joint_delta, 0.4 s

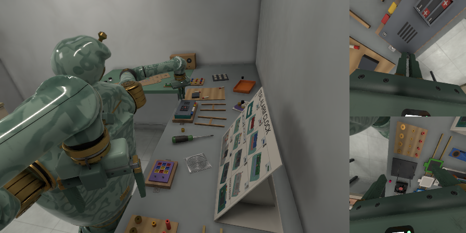R joints 147 49 -91 127 -90 120 -86, 346 -182 1081, -1 0 -100, 82 57 -1, 110. L joints 111 134 -91 102 124 -115 136, 146 666 871, -1 1 -100, -78 -63 0, 8. Torso joints 205. Base. Camera 598 -350 1404, -39 76 -51, 91 39 -12

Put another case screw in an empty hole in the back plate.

L505502492502492509495492 B500500500
